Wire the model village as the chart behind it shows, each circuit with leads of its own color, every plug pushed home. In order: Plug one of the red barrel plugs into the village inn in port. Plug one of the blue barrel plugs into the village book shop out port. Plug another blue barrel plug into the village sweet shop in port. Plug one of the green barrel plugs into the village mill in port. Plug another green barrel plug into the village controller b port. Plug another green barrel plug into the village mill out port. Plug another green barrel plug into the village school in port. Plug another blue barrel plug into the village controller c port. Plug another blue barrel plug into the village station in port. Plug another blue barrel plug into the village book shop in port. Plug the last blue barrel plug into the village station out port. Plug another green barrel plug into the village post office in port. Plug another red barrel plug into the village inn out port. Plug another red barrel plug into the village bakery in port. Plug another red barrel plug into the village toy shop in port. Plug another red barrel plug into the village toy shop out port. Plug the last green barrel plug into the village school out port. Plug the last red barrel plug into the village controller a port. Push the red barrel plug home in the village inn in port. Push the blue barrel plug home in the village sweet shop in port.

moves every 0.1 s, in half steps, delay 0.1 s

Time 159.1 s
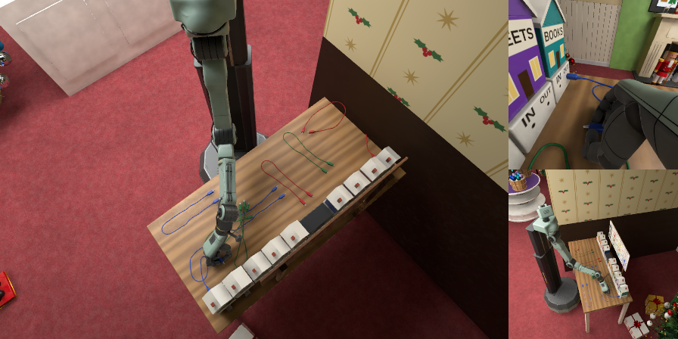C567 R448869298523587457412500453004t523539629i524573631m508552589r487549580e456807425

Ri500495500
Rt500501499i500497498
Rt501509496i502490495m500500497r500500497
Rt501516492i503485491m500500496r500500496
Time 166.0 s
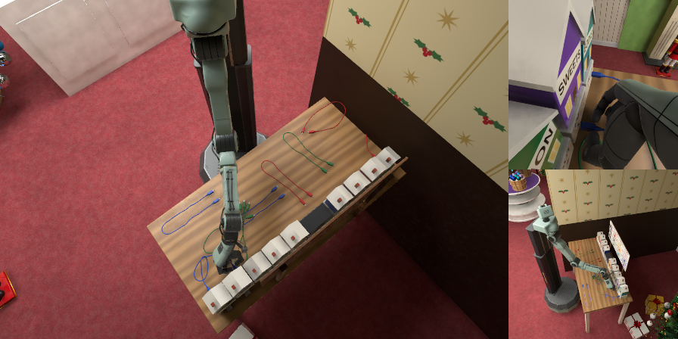C567 R463862292538587470415520452009t520536628i525574631m508554579r487550570e458801414

Ri499500500m500500507r500499507
Rr500499506
Rm500499505r500499505
Rm500500502
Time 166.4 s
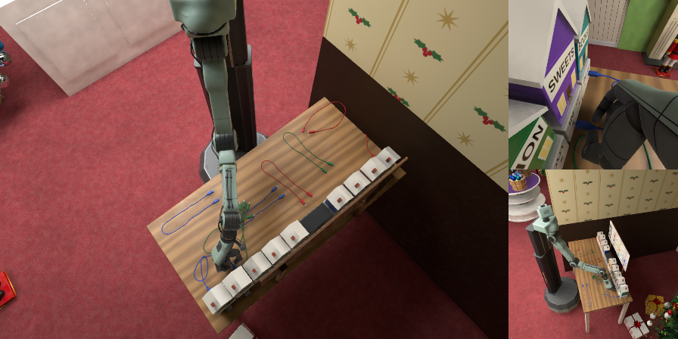C567 R462863293538587470415520452008t522538629i524575631m508553587r487549577e458801414

R500502498m500499502
R498504499
R498504499
hold
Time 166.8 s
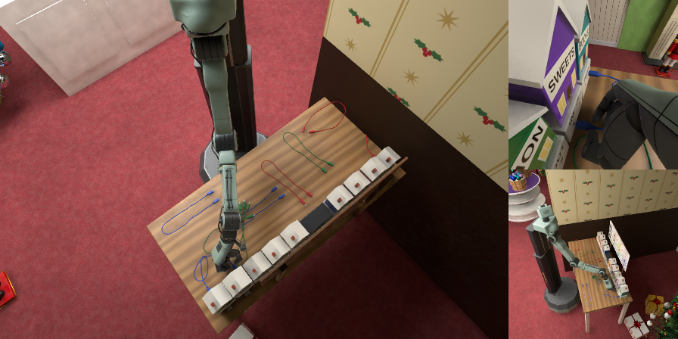C567 R462863293538587470415520452007t522538629i524575631m508552590r487549579e457801414

hold
Ri500499500
Rt500504500i500495500
hold
Rt500504500i500495500
Rt500503500i501495500
